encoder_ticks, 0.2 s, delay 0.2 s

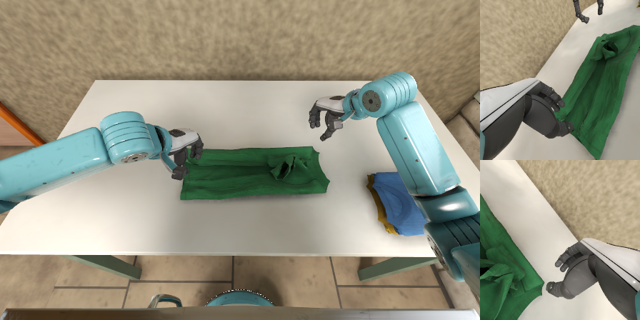R joints 39 27 -22 100 33 -81 9, 562 -222 912, 0 0 -100, 96 29 0, 34, tips 15 22 124, 21 71 125, 4 72 125. L joints 56 44 -66 121 35 -73 48, 459 127 901, 0 1 -100, -92 39 0, 35, tips 15 -22 125, 21 -71 125, 4 -71 125. Torso joints 316. Base. Head 0 54. Camera 138 0 1362, 58 0 -81, 0 -100 0
2488,2355,1798,3181,2418,1123,2155,34,15,22,124,21,71,125,4,72,125,2682,2548,1292,3429,2446,1216,2595,35,15,-22,125,21,-71,125,4,-71,125,316,0,0,2048,2049,2668

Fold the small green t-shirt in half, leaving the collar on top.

2514,2401,1805,3112,2596,1162,1926,35,15,22,124,21,71,125,4,72,125,2713,2571,1290,3408,2564,1302,2428,34,15,-22,125,21,-71,125,4,-72,125,316,0,0,2048,2049,2667
